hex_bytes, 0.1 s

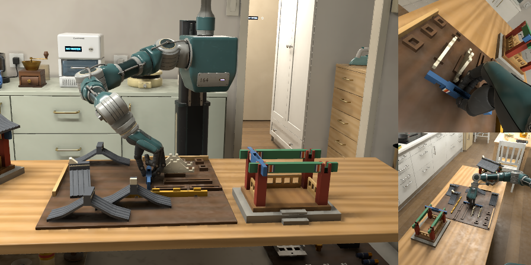R -136 448 1241, -1 100 1, 99 1 12, 11, tips 15 33 124, 24 59 125, 6 59 125, -10 40 63, -21 40 57. Base. Camera 480, 1 25 97, 100 -3 0

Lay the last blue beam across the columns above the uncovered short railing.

7FF802780800800800FFF8008008008008008008008008008008008007FD7FF7F2800800800
